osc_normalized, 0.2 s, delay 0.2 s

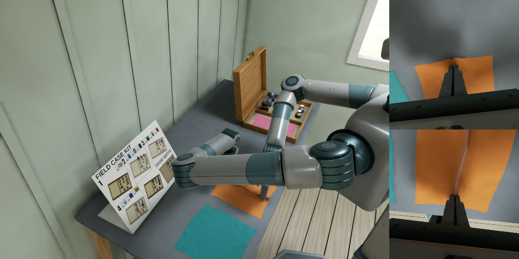R 346 108 21, 0 0 -100, 37 -93 0, 2. L 526 176 20, 0 0 -100, 37 -93 0, 2. Base. Camera -151 857 1045, 64 -47 -61, -59 -81 0

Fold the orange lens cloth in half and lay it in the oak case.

[0.002, -0.001, 0.106, 0.000, 0.000, 0.000, 0.95, -0.004, 0.001, 0.111, 0.000, 0.000, 0.000, 0.95, 0.000, 0.000, 0.000]
